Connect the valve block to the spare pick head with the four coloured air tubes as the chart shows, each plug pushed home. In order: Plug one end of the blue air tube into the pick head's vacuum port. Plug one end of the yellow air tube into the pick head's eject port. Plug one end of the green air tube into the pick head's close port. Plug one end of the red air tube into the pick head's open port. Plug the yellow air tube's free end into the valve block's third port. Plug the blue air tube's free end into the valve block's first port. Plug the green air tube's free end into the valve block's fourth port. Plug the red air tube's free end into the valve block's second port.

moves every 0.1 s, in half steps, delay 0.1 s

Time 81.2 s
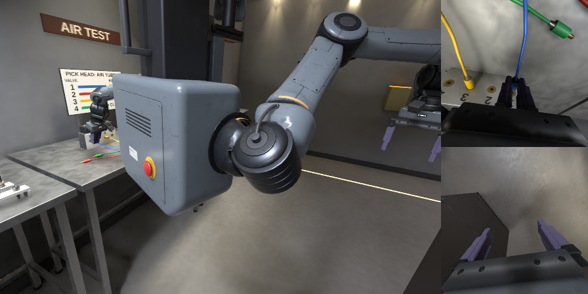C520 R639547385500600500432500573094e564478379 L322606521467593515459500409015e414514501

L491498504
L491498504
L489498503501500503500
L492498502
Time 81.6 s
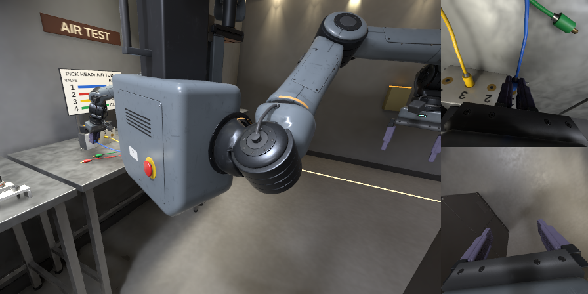C520 R639547385500600500432500573094e564478379 L320606522467593515459500409015e412514500

hold
hold
L486496503
L478496505501500503500
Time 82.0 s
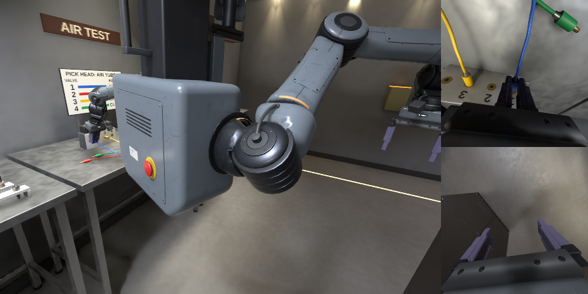C520 R639547385500600500432500573094e564478379 L320606522467593515459500409015e412515500

L476494504
L475494506501498506500
L475492506
L479492503
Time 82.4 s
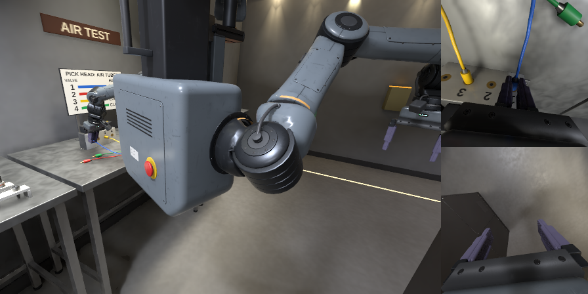C520 R639546385500600500432500573094e564478379 L318606523467593515459500409015e410515499

L478492505502500508500
L479492503
L489496503501500503500
L497498501
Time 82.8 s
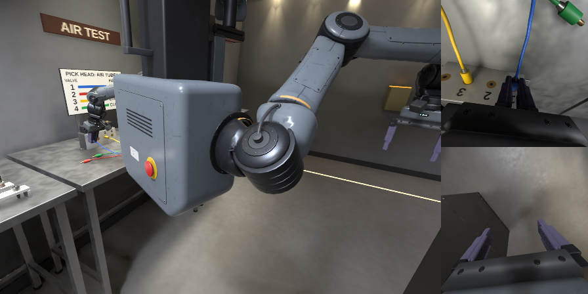C520 R639546384500600500432500573094e564478379 L318606523467593515459500409015e409515499

L500500500500500500500
L503500499
L503502499
hold
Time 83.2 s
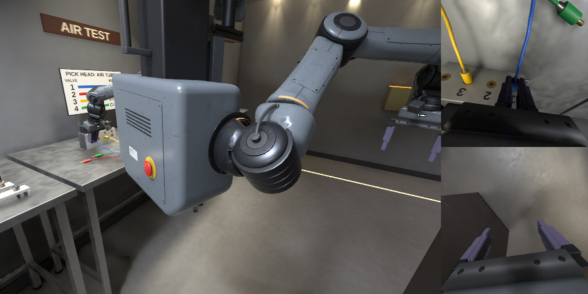C520 R638547385500600500432500573094e564478379 L318606523467593515459500409015e410515500

hold
L503502499500500500515
hold
hold
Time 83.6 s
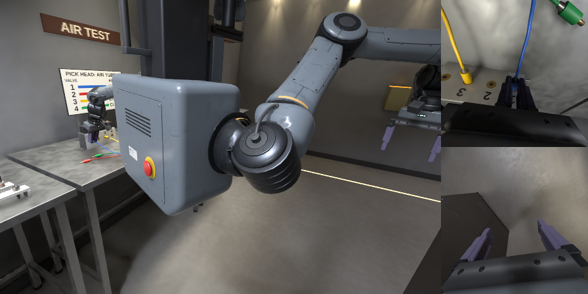C520 R638547385500600500432500573094e564478379 L318606523466593515459500409015e410515500

hold
hold
L500498500
L500496500
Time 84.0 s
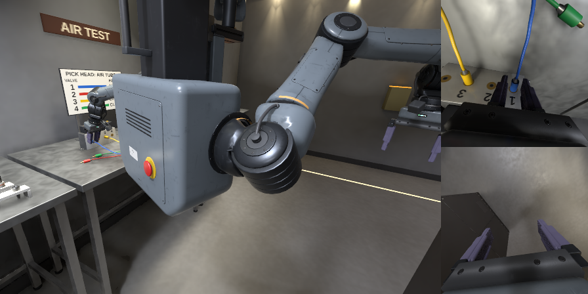C520 R639547385500600500432500573094e564478379 L318606523467593515459500409030e411515500

L503492499
L507484497500494500500
L510476495500486500500
L514470490498478499500e522474499
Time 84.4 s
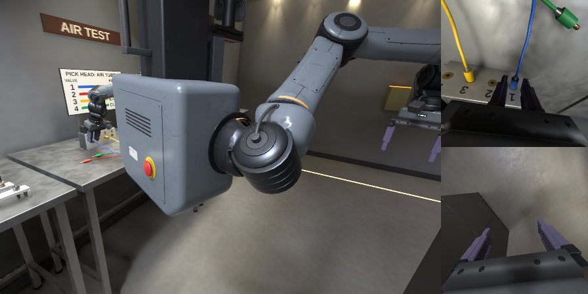C520 R639547385500600500432500573094e564478379 L319603523466593514462500408030e412514500

L520466484500470500500
L523470479500466500500
L525474475500464500500
L527482472500464500500
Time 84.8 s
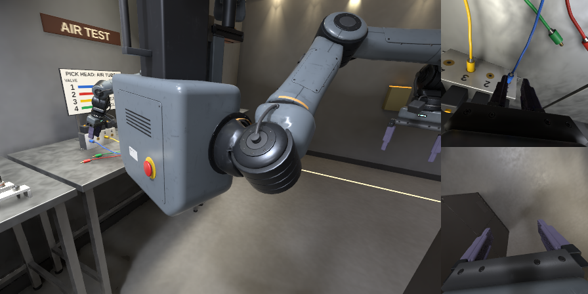C520 R639547385500600500432500573094e564478379 L325596518464593505488500401030e420508500

L529488469498464499500
L530496467498462499500
L528502466500462500500
L528508466500464500500
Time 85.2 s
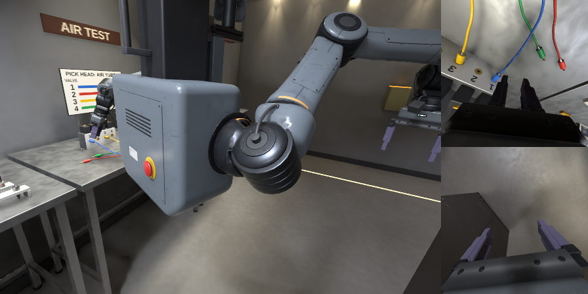C520 R639547385500600500432500573094e564478379 L331594511464593494517500401030e426505500

L526514467500464500500
L525520468500464500500
L524524470498464499500e501492498
L521528473500464500500
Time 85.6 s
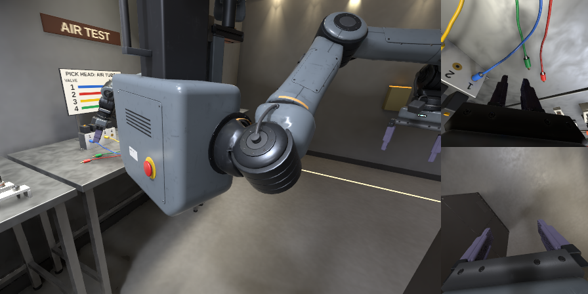C520 R639547385500600500432500573094e564478379 L337599503468593484544500410030e428503500

L517532477500464500500
L512532481500464500500
L507528488500464500500
L504522493500468500500
